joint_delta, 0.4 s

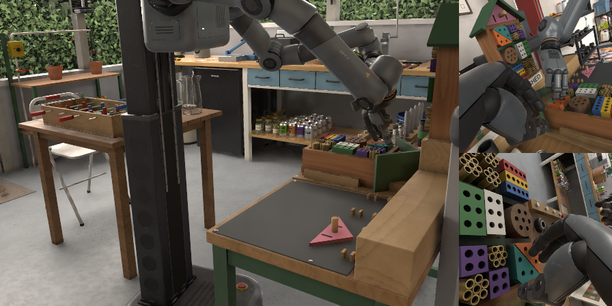R joints 82 29 -127 54 8 43 33, 629 -11 118, 34 19 -92, -51 86 -1, 42, tips 17 17 124, 26 74 124, 6 76 125, -13 40 66. L joints 18 33 0 89 92 -79 -44, 570 203 211, -7 -53 -85, -52 74 -42, 10, tips 17 -34 123, 25 -60 124, 6 -60 125, -14 -60 121. Torso joints 785. Base. Camera 703 -1224 441, -38 87 -29, 92 39 -3

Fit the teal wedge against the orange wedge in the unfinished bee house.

R523554505567484487503503t500500500i501508501m500500500r500500500 L498501500504500500502499t500500500i500500501m500499500r500500500 B500500500
